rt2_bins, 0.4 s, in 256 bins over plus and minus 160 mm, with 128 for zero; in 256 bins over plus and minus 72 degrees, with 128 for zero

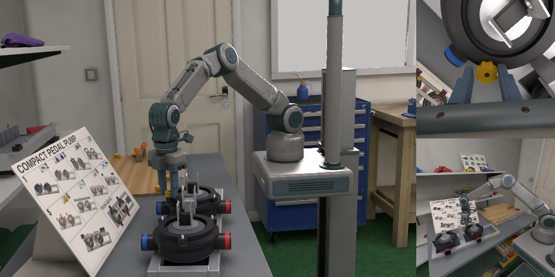R 499 432 976, 0 0 -100, -73 68 0, 33. Base. Camera 434 1627 1399, -5 -97 -22, -100 6 -4

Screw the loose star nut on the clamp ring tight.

0 128 128 129 128 128 129 255 128 128 128
